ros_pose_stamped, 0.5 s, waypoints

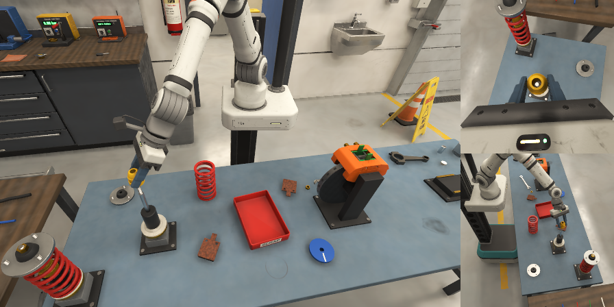R 600 -355 1068, 26 -52 -82, -90 -44 0, 38. Base. Camera 1017 -105 1528, -74 1 -67, 1 100 1
pose: {position: {x: 0.6003, y: -0.3552, z: 1.0680}, orientation: {x: 0.809, y: -0.503, z: 0.260, w: 0.158}}
gripper: {position: 0.0379}
base: {forward: 0.0000, left: 0.0000, turn_left: 0.000}

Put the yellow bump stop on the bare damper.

pose: {position: {x: 0.6019, y: -0.3563, z: 0.9951}, orientation: {x: 0.809, y: -0.503, z: 0.259, w: 0.159}}
gripper: {position: 0.0241}
base: {forward: 0.0002, left: 0.0000, turn_left: 0.000}
